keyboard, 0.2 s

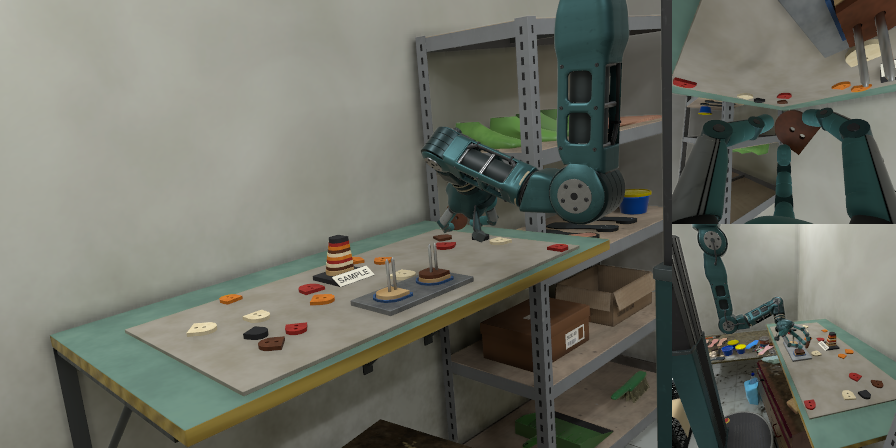R 237 278 1320, -2 57 82, -85 -44 29, 43, tips 0 -23 151, 29 17 153, -29 17 153. Base. Camera 409, -2 20 98, 99 11 0

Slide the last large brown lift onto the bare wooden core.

> a24 r8 s18 k4 e2 j19 x15
